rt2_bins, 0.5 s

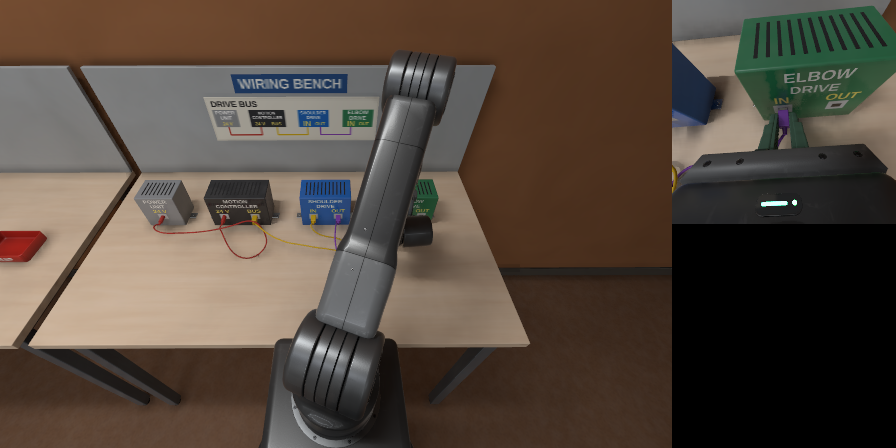R 578 -199 53, 77 0 -64, 0 -100 1, 14. Base. Head 0 48. Camera -91 -1 777, 67 0 -74, 0 -100 0

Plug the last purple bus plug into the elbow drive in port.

0 130 128 128 129 129 127 255 128 128 128 128 128
